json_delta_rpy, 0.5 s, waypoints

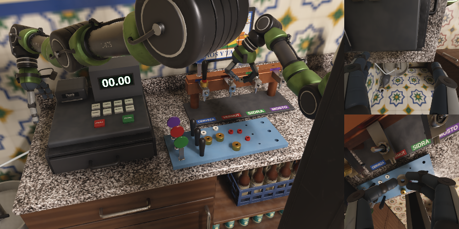R 613 -132 1111, 0 1 -100, -34 -94 -1, 14, tips 0 -16 129, 12 15 131, -12 15 131. L 580 627 1149, 0 0 -100, -99 12 0, 126, tips 0 75 145, 12 -74 147, -12 -74 147. Base. Camera -289 327 1687, 79 -15 -60, -21 -98 -4

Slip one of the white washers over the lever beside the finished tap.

{"right": {"position": {"x": 68.6, "y": 14.1, "z": 25.7}, "rotation": {"roll": -0.4, "pitch": 0.1, "yaw": -0.4}, "grip": 0.09, "thumb": {"thumb_x": 0.0, "thumb_y": 1.9, "thumb_z": -0.7}, "index": {"index_x": 0.0, "index_y": -1.1, "index_z": -0.7}, "middle": {"middle_x": 0.0, "middle_y": -1.1, "middle_z": -0.7}}, "left": {"position": {"x": 0.8, "y": 0.3, "z": -0.4}}}
